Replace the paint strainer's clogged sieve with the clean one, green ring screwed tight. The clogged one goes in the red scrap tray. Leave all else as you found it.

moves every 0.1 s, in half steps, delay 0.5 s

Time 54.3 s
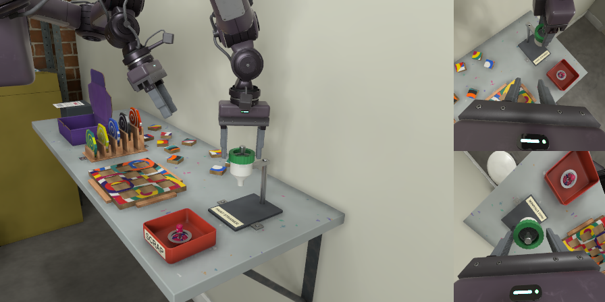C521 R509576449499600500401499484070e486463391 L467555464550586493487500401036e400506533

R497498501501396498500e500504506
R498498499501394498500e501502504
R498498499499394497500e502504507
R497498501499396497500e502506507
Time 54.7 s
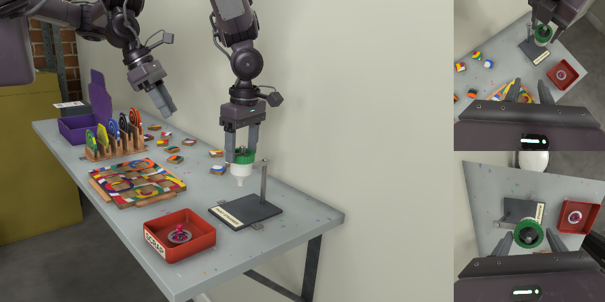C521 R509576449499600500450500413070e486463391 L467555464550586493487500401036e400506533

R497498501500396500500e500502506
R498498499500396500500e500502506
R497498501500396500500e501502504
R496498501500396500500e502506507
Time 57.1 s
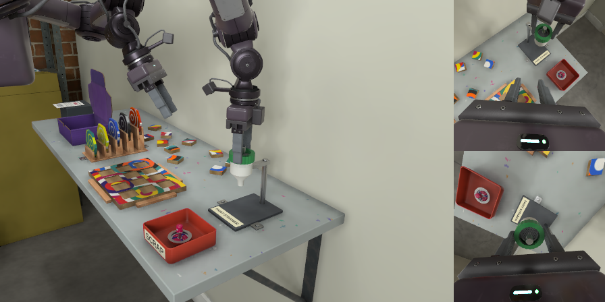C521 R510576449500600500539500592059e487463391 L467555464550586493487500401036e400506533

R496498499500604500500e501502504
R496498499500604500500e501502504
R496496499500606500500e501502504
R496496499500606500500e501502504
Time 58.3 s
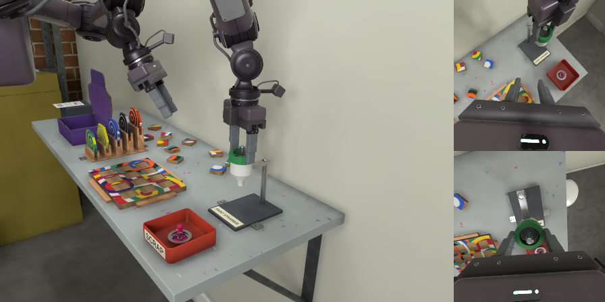C521 R510576449500600500540500408059e487463391 L467555465550587493487500401036e400506533

R494496498500604500500e500500506
R494496498500604500500e501502504
R494496498500604500500e501502504
R494496498500604500500e500502506
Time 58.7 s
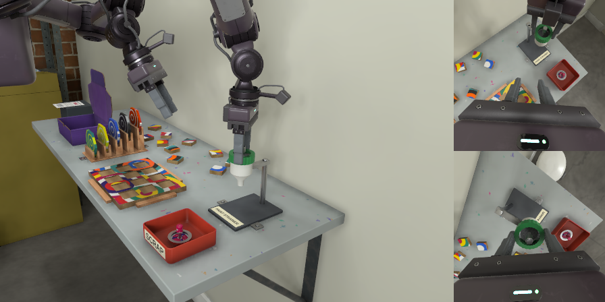C521 R510576449500600500464500407059e487463391 L467555465550587493487500401036e400506533

R496498499500604500500e500502506
R496498499500604500500e500502506
R496498499500604500500e500502506
R496498499500606500500e501502504
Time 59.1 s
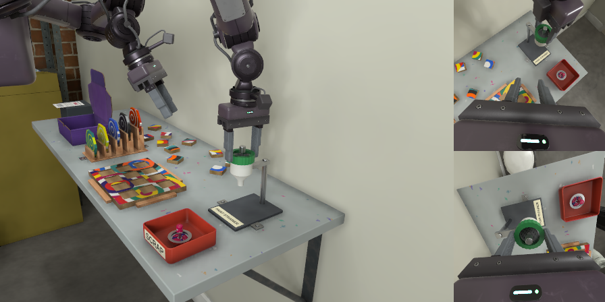C521 R510576449500600500405500470059e487463391 L467555465550587493487500401036e400506533

R496498499500604500511e501502504
R496498499500592500500e500500506
R496498499500574500500
R496498499500544500500e501504504
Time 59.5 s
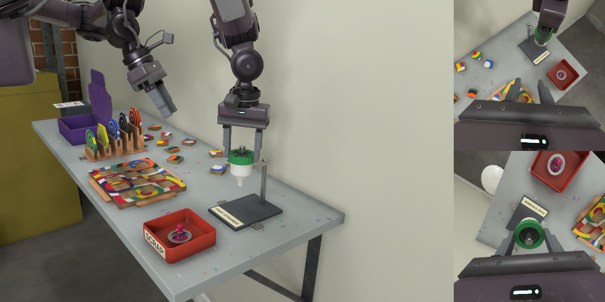C521 R510577449500600501407500537059e486463391 L467555464550586493487500401036e400506533

hold
hold
R497498501500500500500
hold
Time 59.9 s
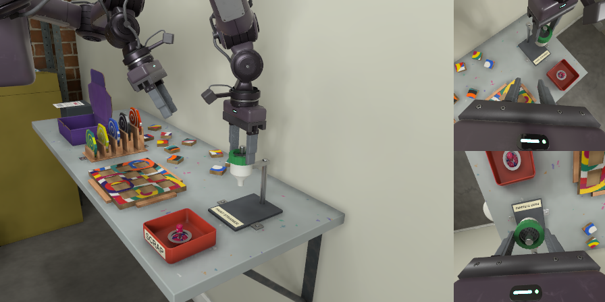C521 R510577449500600501455500589062e486463391 L467555464550586493487500401036e400506533

R496498501
hold
hold
hold
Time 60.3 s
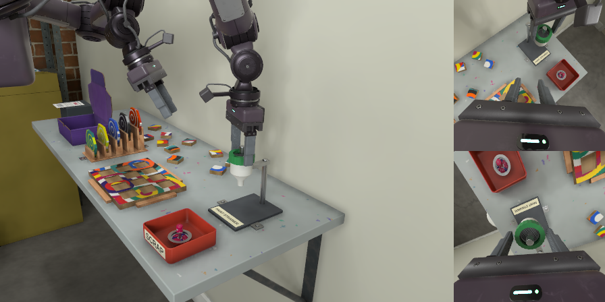C521 R510577449500600501467499594070e486463391 L467555464550587493487500401036e400506533

hold
R497498501500468500500e501500504
R497498501500434500500e501500504
R496498499500414500500e500500506
R496498499500404500500e501504504
R496496499501398498500e501504504
R496496499501396498500e501502504
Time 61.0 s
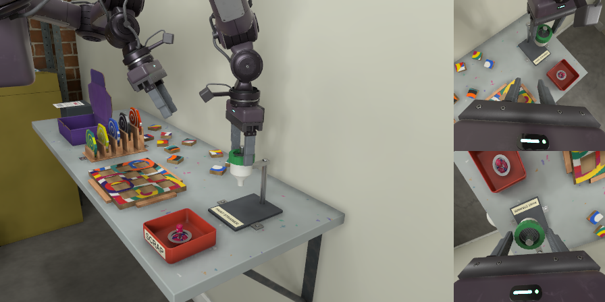C521 R510577449500600501467499595070e486463391 L467555464550586493487500401036e400506533

R498498499500396500500e502504507
R497498501500396500500e501504509
R496498501501396498500e501506509
R496498499501414498500
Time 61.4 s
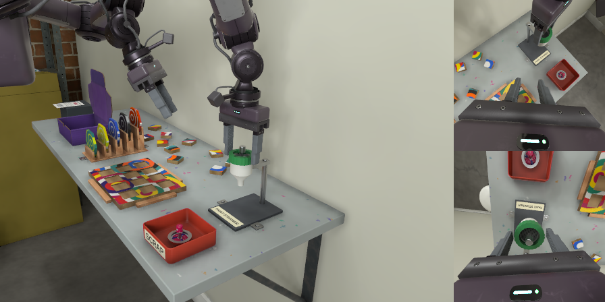C521 R510577449499600501419499559070e486463391 L467555464550587493487500401036e400506533

R496498499500454500500e500502506
hold
hold
hold
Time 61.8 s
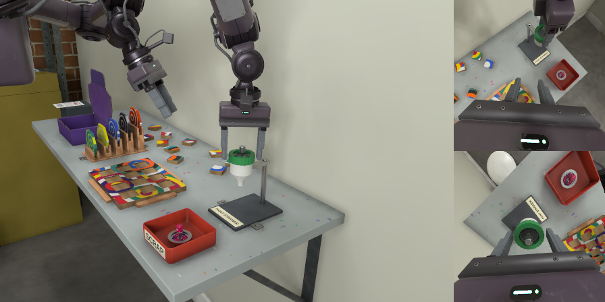C521 R510576449499600501403499475070e486463391 L467555464550586493487500401036e400506533

R498498499501468498500e502504507
R498496499501432498500e502504507
R496496501500410500500e502506507
R496498501500398500500e500502506
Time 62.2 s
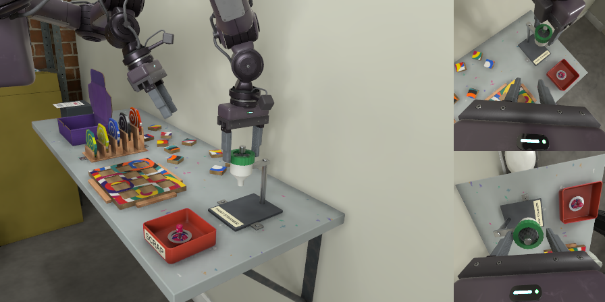C521 R509576449499600501415499447070e486463391 L467555464550587493487500401036e400506533

R496498499500394500500e499502508
R498496499501392498500e500502506
R497496501501392498500e502504507
R497496501500392500500e502504507
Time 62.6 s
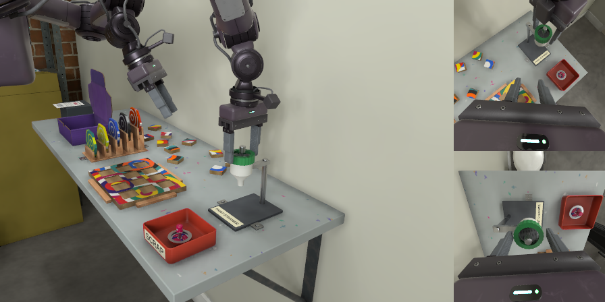C521 R510576448499600501431500428070e486463390 L467555464550586493487500401036e400506533

R496498499500392500500e500502506
R496498499500392500500e500504506
R497498501501390498500e501502504
R497498501501390498500e502504507
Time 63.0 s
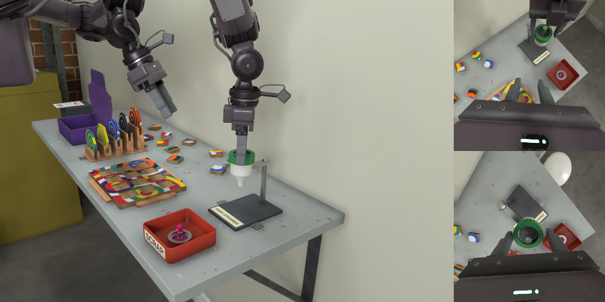C521 R510576448499600500502500400070e486463391 L467555465550587493487500401036e400506533

R496498501500392500500e502506507
R497498501500392500500e500502506
R497496501500392500500e500502506
R497496501498392499500e501502504
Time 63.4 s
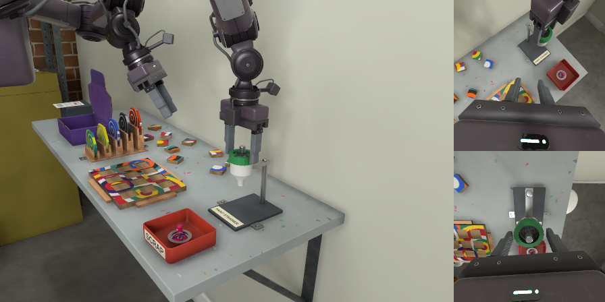C521 R510576448499600500575500433070e486463391 L467555464550587493487500401036e400506533

R497498501500392500500e502506507
R497498501500394500483e500502506
R498498499500404500500e500502506
R496498501500422500500e500502506
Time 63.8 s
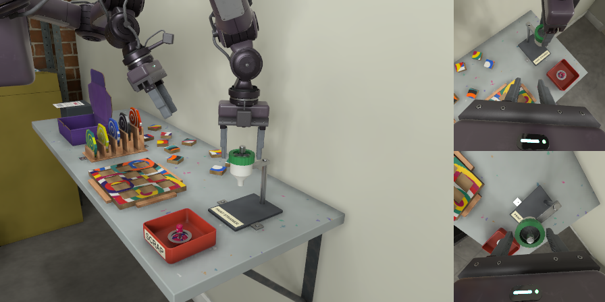C521 R510576449500600500600500510070e486463391 L467555464550587493487500401036e400506533

R496498501500454500500
hold
hold
R496498501500500500493
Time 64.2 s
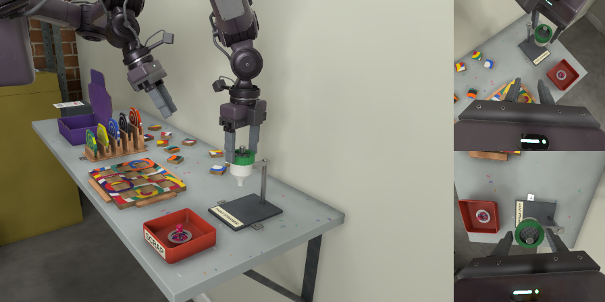C521 R510576449500600500561500579070e486463391 L467555464550587493487500401036e400506533

R496498501500500500504
hold
hold
hold
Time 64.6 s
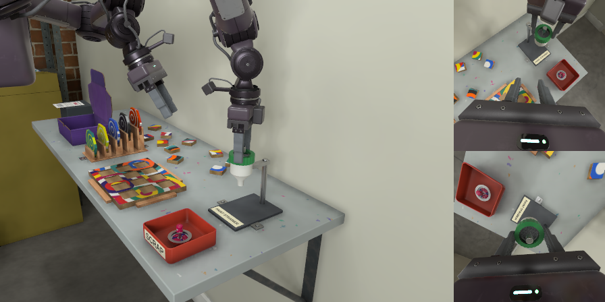C521 R510576449500600500528500596060e486463391 L467555464550587493487500401036e400506533

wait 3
R496498499500532500500
R496498499500564500500e503508503
R496498499500586500500e502504507
R496498499500596500500e500500506
R494498498500600500500e500502506
R494498498500598500500
R494498498500574500500e501502504
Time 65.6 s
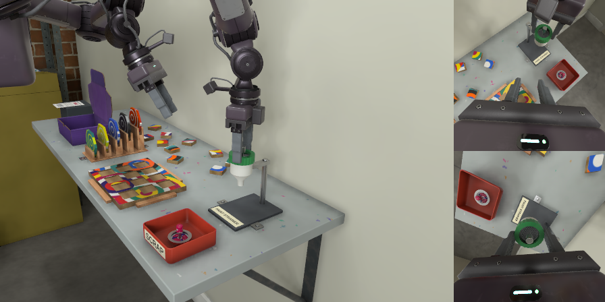C521 R510576449500600500543500590060e486463391 L467555464550587493487500401036e400506533

R494498498500548500500
R496496499500538500500
R496496499500534500500e500502506
R496496499500534500500
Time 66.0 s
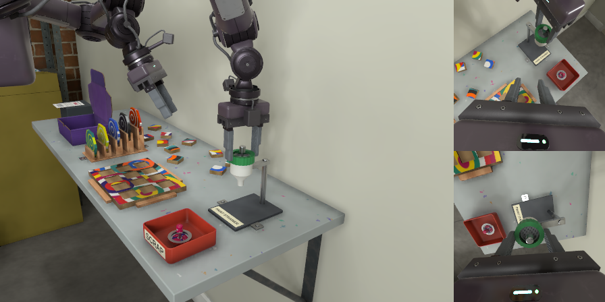C521 R510576449500600500592500540060e486463391 L467555465550587493487500401036e400506533

R494496498500538500500
R494496498500562500500e501502509
R494496498500584500500e499496510
R494496498500572500500
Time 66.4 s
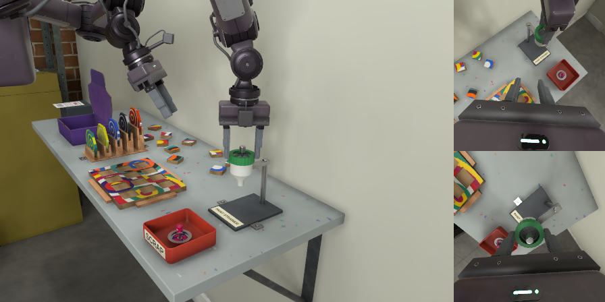C521 R510576449500600500600500500060e486463391 L467555465550587493487500401036e400506533

R496496499500548500500
R496496499500536500500e500500506
R496496499500534500500
R496496499500534500500
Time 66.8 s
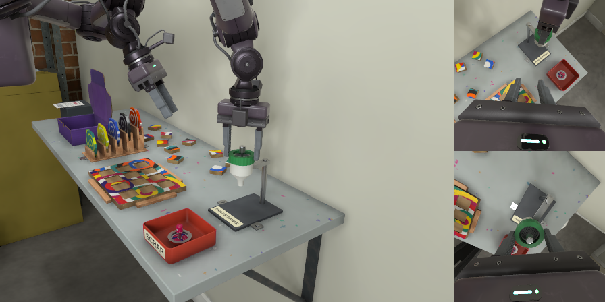C521 R510576449500600500593500463060e487463390 L467555464550586493487500401036e400506533

R496496499500540500500e500502506
R496496499500562500500e499498508
R496496499500588500500e500500506
R496498499500600500500e500502506
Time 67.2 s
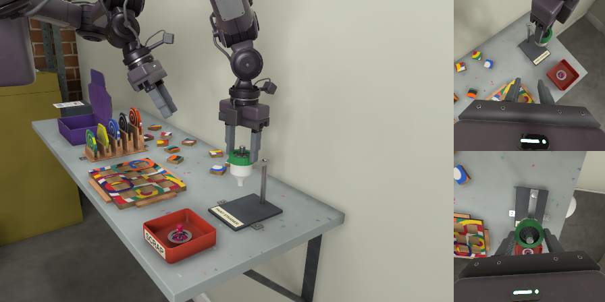C521 R510576449500600500573500432060e486463391 L467555464550586493487500401036e400506533

R496498499500602500500e500502506
R496498499500602500500e501502504
R496498499500604500500e501502503
R496498499500604500500e501502504
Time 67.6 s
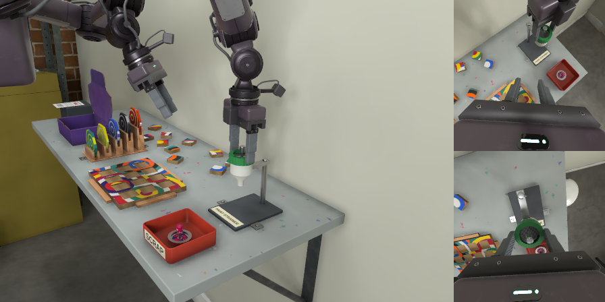C521 R510576449500600500540500408060e486463391 L467555465550586493487500401036e400506533

R496498499500600500500e501504504
R496498499500590500500e501504504
R496498499500580500500e501502504
R496498499500568500500
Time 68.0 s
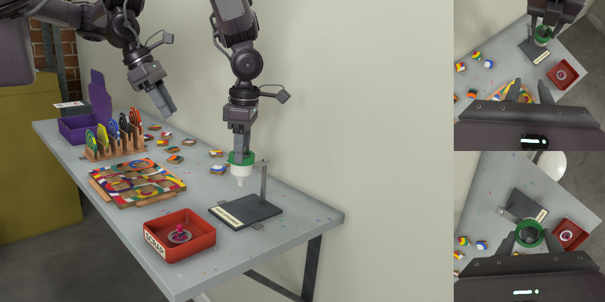C521 R510576449500600500465500406060e486463391 L467555465550586493487500401036e400506533

R496498499500560500500e501502504
R496498499500556500500
R496498499500554500500e500502506
R496498499500556500500e500500506
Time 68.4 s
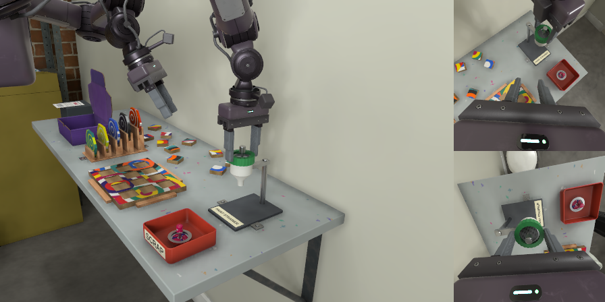C521 R510576449500600500409500459060e486463391 L467555465550587493487500401036e400506533

R496498499500556500500e500500506
R496498499500554500500
R496498499500554500500e501502504
R496498499500556500500
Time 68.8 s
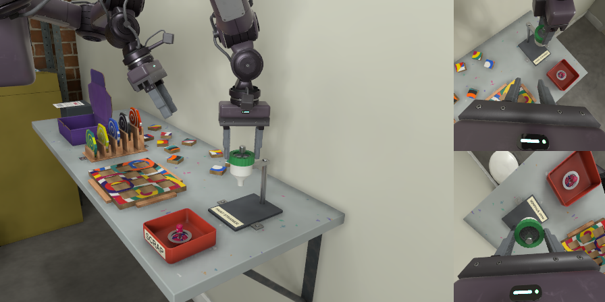C521 R510576449500600500400500496060e487463391 L467555465550586493487500401036e400506533

R496498499500556500500e500502506
R496498499500560500500e500500506
R496498501500484500500e502506505
hold
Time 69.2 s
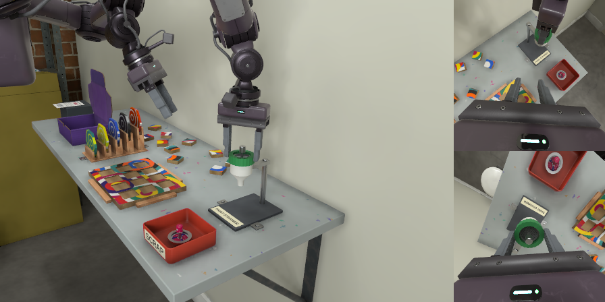C521 R510576449500600500407500537060e487463391 L467555465550586493487500401036e400506533

R496498501500478500500
hold
hold
R496496499500504500500
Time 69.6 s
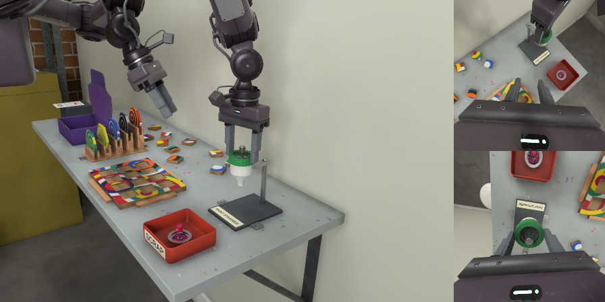C521 R510576449500600501422500563061e486463391 L467555464550586493487500401036e400506533

R496496499500516500500e499500508
R496496499500518500500
hold
hold
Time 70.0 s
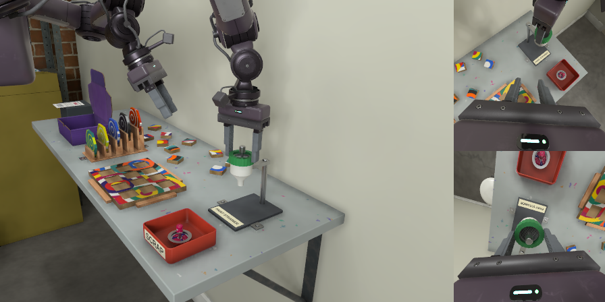C521 R510576449500600500415500553060e487464390 L467555464550587493487500401036e400506533

hold
hold
R496496501500508500530
R496496501500506500500
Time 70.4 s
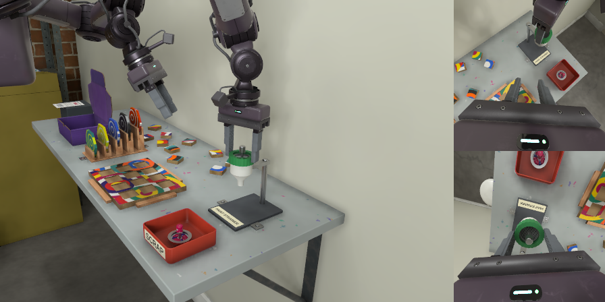C521 R510576449500600500417500556060e486463391 L467555465550587493487500401036e400506533

R496496501500504500500
hold
R498490499
R500478500
R499460502502496494500
R496442501505488487500
R486432493508484482500
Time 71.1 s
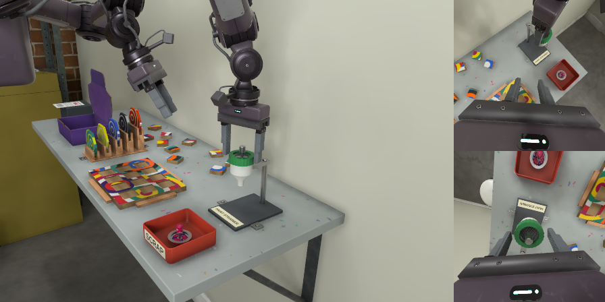C521 R510576449500600500418500557083e486463391 L467555464550586493487500401036e400506533

R474434485509480480500
R460444476510478478500
R451454471510478478500
R451464471509480480500
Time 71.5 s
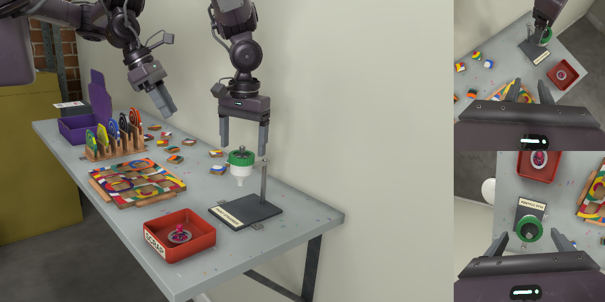C521 R510570449503600502417502555090e486460389 L467555465550587493487500401036e400506533

R454470474506482481500
R466478482505488487500
R478486490503492492500
R489494496
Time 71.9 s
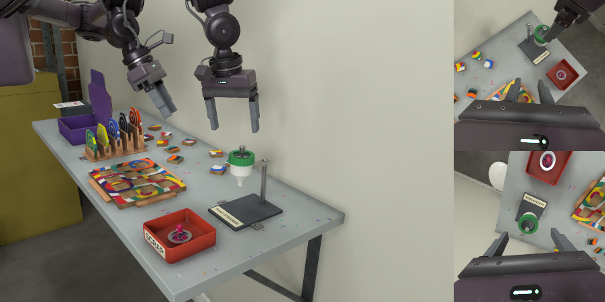C521 R502556444520597512410513541090e480451371 L467555464550586493487500401036e400506533

hold
hold
R496498499
hold
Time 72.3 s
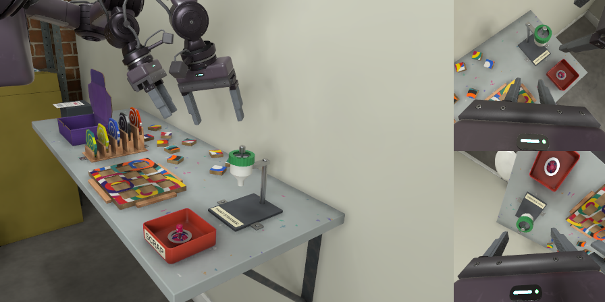C521 R495551440528594519408522532090e476451361 L467555464550586493487500401036e400506533

hold
hold
hold
hold
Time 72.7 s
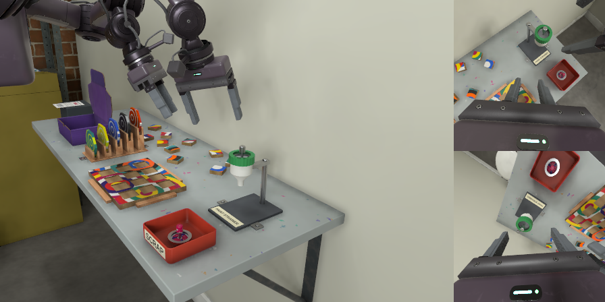C521 R495551440528594518408522532090e476451361 L467555465550587493487500401036e399506533

hold
hold
hold
hold
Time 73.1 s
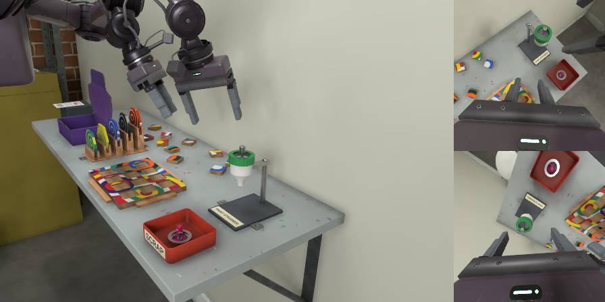C521 R495551439528594518408522532090e476451361 L467555464550586493487500401036e400506533

hold
hold
hold
hold
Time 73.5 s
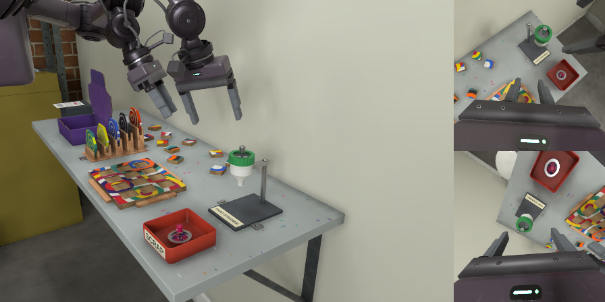C521 R495551440528594518408522532090e476451361 L467555464550586493487500401036e400506533

hold
hold
hold
hold
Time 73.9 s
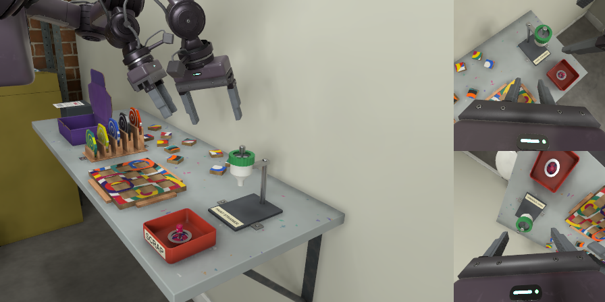C521 R495551440528594518408522532090e476451361 L467555464550586493487500401036e400506533

done
